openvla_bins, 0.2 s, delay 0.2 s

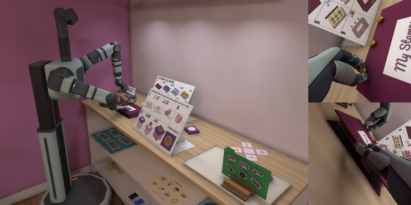R -264 102 1741, 13 87 47, 64 -44 63, 41, tips 58 74 73, 29 123 78, 5 132 82, -20 125 78. L -189 1 1891, 0 94 35, -100 3 -9, 10, tips 9 -30 104, 18 -51 106, 3 -52 106, -8 -34 56. Base. Camera 690, 0 -94 -34

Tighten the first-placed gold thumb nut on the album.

128 128 128 128 128 128 82 128 128 128 128 128 128 128 128 128 128 128 128 128 128 129 128 192 151 0 128 128 128 128 128 128 128 128 128 128 128 128 128 128 128
